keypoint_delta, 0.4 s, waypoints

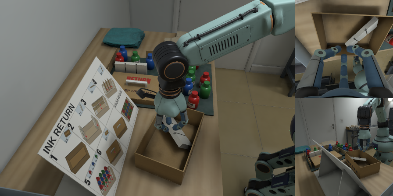R 66 562 457, 6 100 3, 78 -7 62, 17, tips 0 -16 147, 15 8 147, -14 8 147. Base. Camera 732, -1 69 72, 100 1 0

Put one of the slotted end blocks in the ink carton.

R483561556544506533603453539t500483499i514508499m485508499
